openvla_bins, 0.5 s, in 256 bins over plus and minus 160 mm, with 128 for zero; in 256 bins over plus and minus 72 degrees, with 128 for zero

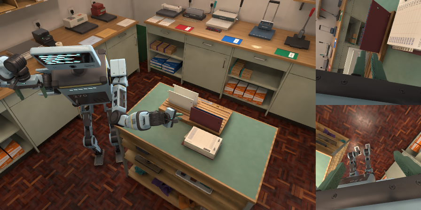R -670 -46 1113, 0 72 69, -99 11 -11, 110. L 138 71 1275, 73 -4 69, -22 93 28, 14. Base. Camera 1166, 0 -72 -69

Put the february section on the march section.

128 128 128 128 128 128 255 122 46 163 101 110 125 33 128 128 128
